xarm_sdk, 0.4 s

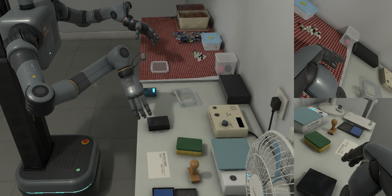R 554 -319 95, 34 5 -94, 12 -99 0, 96, tips 17 -10 123, 29 104 124, 6 105 125, -18 104 121. L 569 113 199, 30 -86 -41, -85 -43 31, 96, tips 17 13 122, 29 -106 124, 6 -107 125, -18 -107 121. Camera 586 -1279 786, -2 82 -56, 100 0 -3
right.set_servo_cartesian([554.3, -318.8, 94.9, -179.7, -20.2, 6.9])
right.set_gripper_position(850)
right.move_thumb(17.0, -10.0, 122.8)
right.move_index(28.8, 103.8, 124.2)
right.move_middle(5.6, 105.1, 124.6)
right.move_ring(-17.7, 103.6, 121.2)
left.set_servo_cartesian([569.3, 112.5, 198.9, 143.0, -59.4, -29.9])
left.set_gripper_position(850)
left.move_thumb(16.8, 12.6, 122.0)
left.move_index(29.1, -105.9, 123.5)
left.move_middle(5.6, -106.9, 124.6)
left.move_ring(-18.0, -107.0, 121.0)

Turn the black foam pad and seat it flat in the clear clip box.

right.set_servo_cartesian([580.4, -324.6, 44.7, -180.0, -19.8, 7.0])
right.set_gripper_position(745)
right.move_thumb(16.9, -1.3, 123.2)
right.move_index(27.7, 96.4, 124.6)
right.move_middle(5.6, 98.8, 124.6)
right.move_ring(-17.6, 97.3, 121.2)
left.set_servo_cartesian([569.5, 112.6, 198.8, 143.0, -59.4, -29.9])
